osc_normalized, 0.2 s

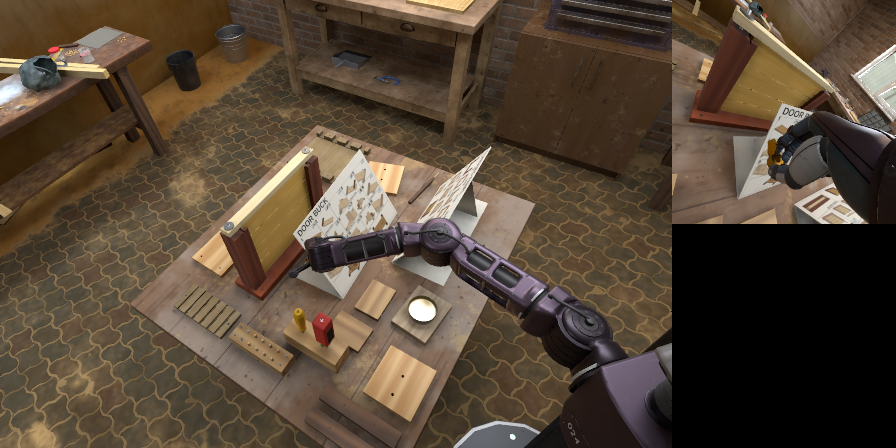R 489 -610 274, -2 -8 -100, 4 -100 8, 10, tips 13 24 104, 20 49 105, 5 45 105, -8 35 48, -16 30 49. Base. Camera 529 70 1232, -10 -63 -77, -96 25 -8

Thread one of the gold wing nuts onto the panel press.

[0.153, 0.124, 0.210, 0.013, -0.009, 0.101, 1.00, 0.000, 0.000, 0.000, 0.000, 0.000, 0.000, 0.000, 0.000, 0.000, 0.000, 0.000, 0.000, 0.000, 0.000, 0.000, 0.000, 0.000, 0.000]
